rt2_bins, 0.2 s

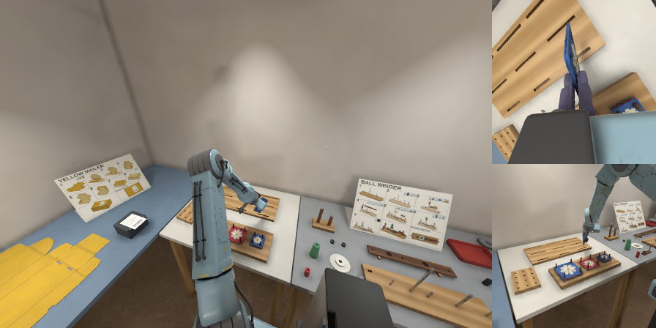R 146 -594 149, -22 -56 -80, -90 43 -5, 6. Base. Camera -29 100 818, 30 -82 -50, -94 -34 0

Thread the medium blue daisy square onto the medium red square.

0 134 152 128 119 165 158 255 128 128 128
